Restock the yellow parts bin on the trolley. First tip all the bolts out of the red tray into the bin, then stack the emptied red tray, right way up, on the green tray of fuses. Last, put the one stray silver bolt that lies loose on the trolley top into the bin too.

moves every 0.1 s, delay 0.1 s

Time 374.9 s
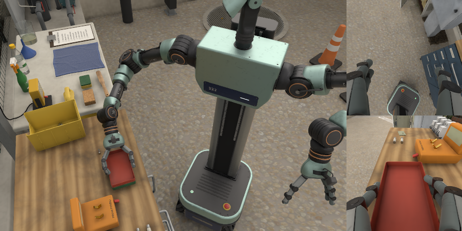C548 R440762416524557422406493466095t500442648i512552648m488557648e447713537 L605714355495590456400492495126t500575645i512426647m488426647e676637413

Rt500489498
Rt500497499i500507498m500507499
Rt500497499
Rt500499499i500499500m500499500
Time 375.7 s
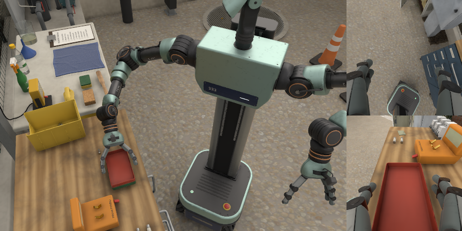C548 R439758417523561424406492466114t500433646i512565647m488565647e443705537 L605714355495590456400492495126t500575645i512426647m488426647e676637413

R490485507513498503500t500507500i500489500m500490500
R484491509515497504500t500506500i500489500m500490500
R482497511515498505500t500506500i500489500m500490500
R481501513516499505500t500506499i500489495m500490498
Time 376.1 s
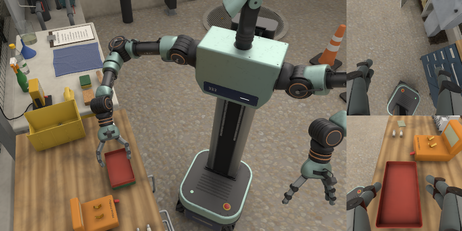C548 R435752420521574437408494462092t500443646i512552647m488553647e437695534 L605714355495590456400492494126t500575645i512426647m488426647e677638413

R482502514515500505500t500507499i500489491m500490494
R483504515515500505500t500508500i500487485m500488489
R484505516516500505500t500509497i500489488m500487486
R485506517516500505500t500509494i500489493m500489489
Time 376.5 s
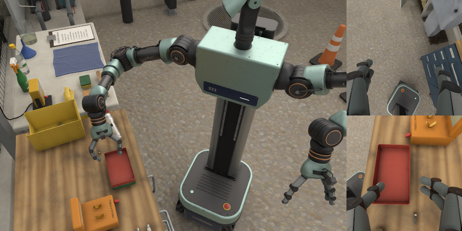C548 R427753426516588455408496461070t500451645i512536638m488540642e439705529 L605714355495590456400492495126t500575645i512426647m488426647e676637413

R485507518516500505500t500509490i500490497m500490493
R485508520515500505500t500512487i500494499m500491498
R484508522515500506500t500511490i500494500m500494500
R484508522515501506500t500508494i500496500m500495500
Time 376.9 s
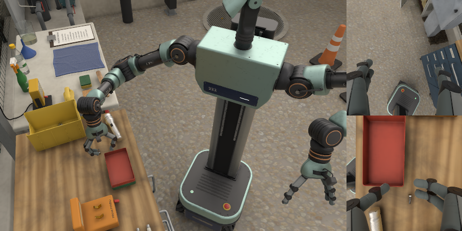C548 R420757433509597476408499460044t500464636i512524631m488526631e441714521 L605714355495590456400492494126t500575645i512426647m488426647e677638413

R484508520514501506500t500506498m500496500
R487506515511500505500t500505500
R491503510508500503500t500505500i500499500
R496501506505501501500
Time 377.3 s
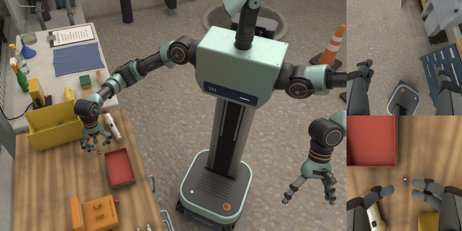C548 R413760442501600496408499460030t500473630i512521631m488521631e443719516 L605714355495590456400492495126t500575645i512426647m488426647e677638413

Rt500505498i500497499m500498499
Rt500501500i500499500m500499500
Rt500502499i500497499m500497499
R501501501t500499500i500501500m500501500
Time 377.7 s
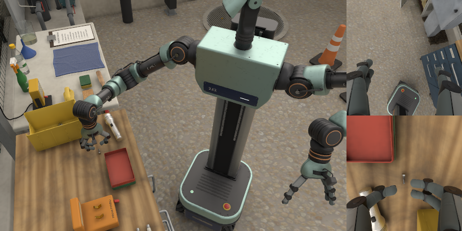C548 R411761443500600500408500461024t500478629i512519630m488519630e444720514 L605714355495590456400492494126t500575645i512426647m488426647e677638413

R501506501500502500500t500501500
R500511502500505500500
R500515502500505500500
R501517502499503500500
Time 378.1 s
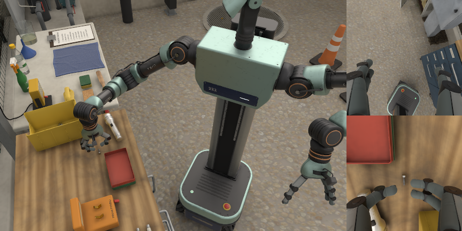C548 R411763443500600500407500464024t500478629i512520630m488520630e445721514 L605714355495590456400492494126t500575645i512426647m488426647e677638413

R501516501
R500515501
R500511501
R501507501
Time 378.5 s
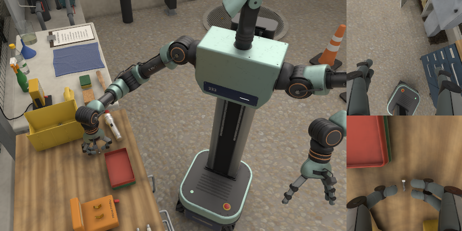C548 R411771444500600499406500467024t500479629i512520630m488520630e447724514 L605714355495590456400492494126t500575645i512426647m488426647e677638413

hold
hold
Rt500501500
Rt500505500i500495500m500496500
hold
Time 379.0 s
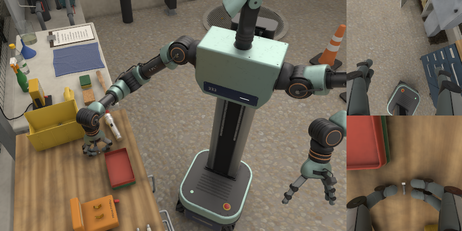C548 R411773444500600499406500467024t500479629i512520630m488520630e447725514 L605714355495590456400492494126t500575645i512426647m488426647e677638413

Rm500496500
Rt500503500i500495500m500496500
Ri500495500m500496500
Rt500503500i500495500m500496500
